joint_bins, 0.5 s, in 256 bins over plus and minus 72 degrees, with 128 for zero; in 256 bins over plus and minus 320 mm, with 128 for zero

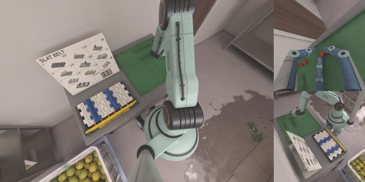R joints 29 46 110 -133 40 -11, 448 -418 828, 32 -76 -57, -22 53 -82, 27, tips 0 -21 146, 19 10 147, -19 11 147. Torso joints 258. Base. Head -34 68. Camera 21 178 1481, 32 -21 -92, -55 -83 0

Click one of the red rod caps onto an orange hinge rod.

128 128 128 128 128 128 21 128 132 128 126 127 128 130 127 128 128 128 128 128 128 128
